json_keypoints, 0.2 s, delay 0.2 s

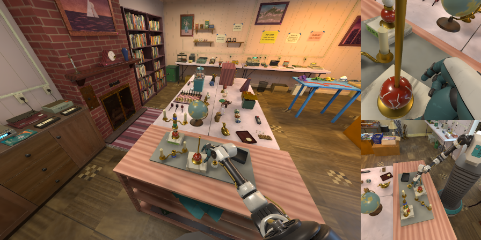R 505 -387 876, 14 38 -91, 94 -35 0, 51, tips 15 2 124, 15 92 125, 6 43 74, -10 40 66, -21 39 60. Base. Camera 73 -39 1556, 75 -31 -58, -38 -93 0
{"arm": {"points": [487.9, -432.7, 985.5, 471.8, -374.6, 875.9, 538.0, -399.2, 875.9], "thumb": [15.2, 1.8, 124.5], "index": [14.8, 91.5, 125.1], "middle": [6.0, 43.3, 74.0], "ring": [-9.8, 40.1, 66.1], "little": [-21.1, 39.3, 59.8]}, "base": [0.0, 0.0, 0.000]}

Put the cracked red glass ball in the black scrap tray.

{"arm": {"points": [501.1, -398.9, 978.4, 493.3, -343.9, 868.7, 543.0, -362.4, 868.7], "thumb": [15.2, 13.8, 124.5], "index": [14.8, 77.9, 125.1], "middle": [6.0, 43.6, 73.3], "ring": [-9.8, 40.0, 65.9], "little": [-21.7, 39.4, 59.3]}}
